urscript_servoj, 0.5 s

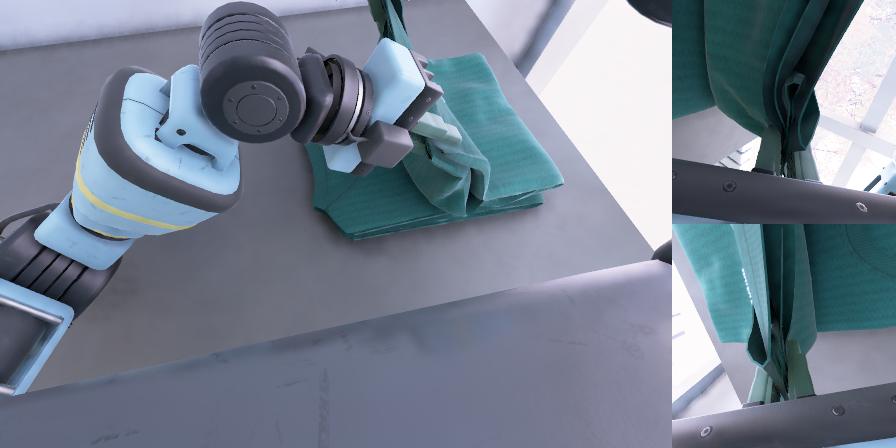R joints 138 15 -96 66 87 -111 -133, 624 -171 915, 0 -39 -92, -1 92 -39, 8. L joints 93 7 -57 112 68 -65 88, 415 -172 908, 0 -87 -50, 0 -50 87, 7. Torso joints 275. Base. Head -12 63. Camera 215 -13 1155, 44 -9 -89, -20 -98 0
servoj([2.4166, 0.2577, -1.6727, 1.1468, 1.5216, -1.9299, -2.3214]) # right
rq_move(235) # right
servoj([1.6226, 0.1169, -0.9987, 1.9488, 1.1800, -1.1347, 1.5304]) # left
rq_move(238) # left
set_torso([0.275])
set_base([0.000, 0.000, 0.0000])
set_head([-0.2019, 1.1003])

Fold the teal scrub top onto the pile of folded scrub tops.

servoj([2.4392, 0.1641, -1.8291, 1.1015, 1.5962, -1.8578, -2.2867]) # right
rq_move(241) # right
servoj([1.5545, 0.1943, -1.0011, 1.9910, 1.1973, -1.0996, 1.4664]) # left
rq_move(242) # left
set_torso([0.277])
